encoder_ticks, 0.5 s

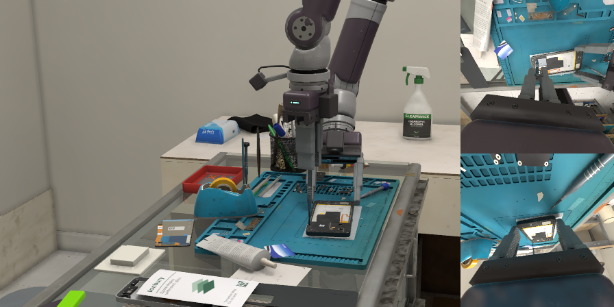R joints -20 43 58 60 76 37 -148, 401 75 27, -8 59 -80, -99 -15 0, 74. L joints 2 24 36 98 0 23 165, 415 205 132, 0 0 -100, -23 -97 0, 14. Torso joints 925. Base. Camera 121 1414 486, 33 -91 -26, -94 -33 -3
1820,2539,2704,2727,2910,2471,367,74,2076,2321,2454,3162,2046,2304,3921,14,925,0,0,2048

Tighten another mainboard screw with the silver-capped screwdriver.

1820,2540,2703,2726,2909,2471,368,68,2076,2323,2457,3162,2046,2299,3921,0,925,0,0,2048
